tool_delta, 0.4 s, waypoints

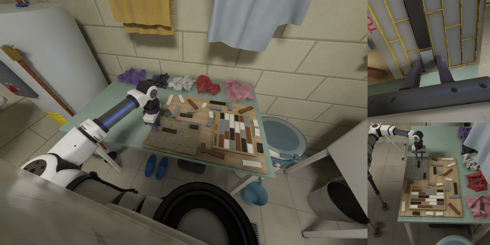R -142 504 408, 0 100 0, -23 0 -97, 32. Base. Camera 1321, 0 76 66, 100 0 0

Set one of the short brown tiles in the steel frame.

R500497483500500496500 B500500500
